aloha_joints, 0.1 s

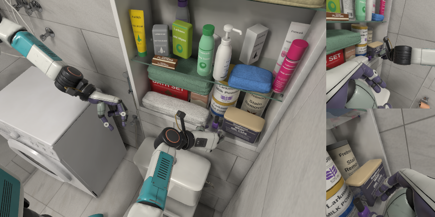R joints 81 12 -94 69 -161 55 -31, 745 58 1057, 57 58 -57, 71 -70 0, 32, tips 15 24 122, 24 71 123, 6 71 123, -9 31 78, -19 32 70. L joints -21 116 11 138 -130 13 -68, 416 146 1145, 1 -71 -71, -100 -1 0, 30, tips 15 -25 122, 24 -70 123, 7 -70 123, -9 -31 78, -18 -32 70. Torso joints 479. Camera 465 -319 1755, 16 61 -78, 94 -32 -6
[-0.360, 2.020, 0.188, 2.406, -2.270, 0.222, -1.191, 0.32, 0.015, -0.025, 0.122, 0.024, -0.070, 0.123, 0.007, -0.070, 0.123, -0.009, -0.031, 0.078, -0.018, -0.032, 0.070, 1.410, 0.206, -1.634, 1.209, -2.807, 0.968, -0.537, 0.34, 0.015, 0.024, 0.122, 0.024, 0.071, 0.123, 0.006, 0.071, 0.123, -0.009, 0.031, 0.078, -0.019, 0.032, 0.070, 0.479]

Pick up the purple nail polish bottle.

[-0.359, 2.021, 0.187, 2.405, -2.269, 0.221, -1.191, 0.32, 0.015, -0.025, 0.121, 0.024, -0.070, 0.123, 0.007, -0.070, 0.122, -0.009, -0.031, 0.079, -0.018, -0.032, 0.071, 1.406, 0.191, -1.635, 1.187, -2.810, 0.962, -0.536, 0.35, 0.015, 0.024, 0.122, 0.024, 0.071, 0.123, 0.006, 0.071, 0.123, -0.009, 0.031, 0.078, -0.017, 0.033, 0.071, 0.479]
